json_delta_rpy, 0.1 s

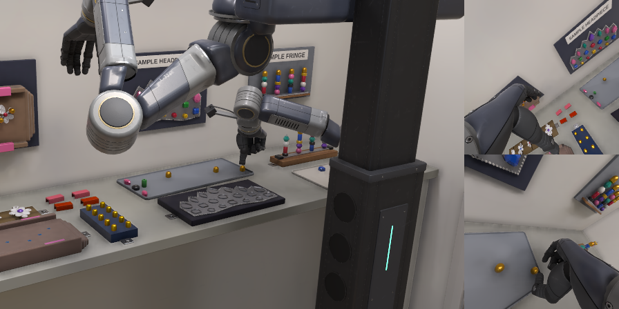R 434 -79 852, 3 -4 -100, 73 -68 5, 13, tips 18 27 106, 17 67 107, 7 44 74, -10 40 66, -21 40 59. L 355 402 1149, 0 0 -100, -100 0 0, 96, tips 15 12 123, 21 -106 124, 4 -106 125, -13 -107 122, -28 -104 102. Base. Camera -941 947 1434, 77 -55 -31, -57 -82 6

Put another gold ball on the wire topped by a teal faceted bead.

{"right": {"position": {"x": 0.0, "y": 0.1, "z": -0.9}}}
